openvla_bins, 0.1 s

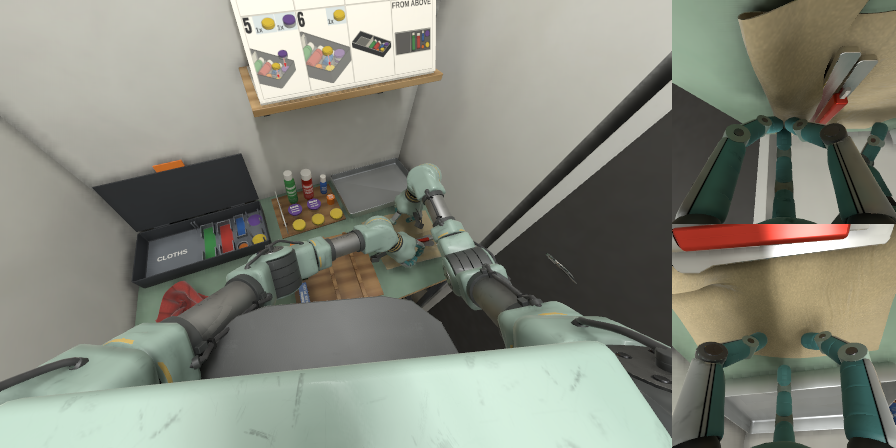R 239 -26 869, -3 43 90, -94 -31 11, 45, tips 0 -30 147, 26 16 147, -26 15 147. L 259 103 773, 63 33 71, -55 -45 70, 4, tips 0 10 146, 8 -5 146, -9 -5 147. Base. Head -5 55. Camera 1532, 0 -57 -82

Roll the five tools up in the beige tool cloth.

128 129 128 121 129 128 79 128 128 128 128 128 128 128 128 128 128 128 128 128 128 128 7 128 128 128 128 128 128 128 128 128 128 128 128 128 128
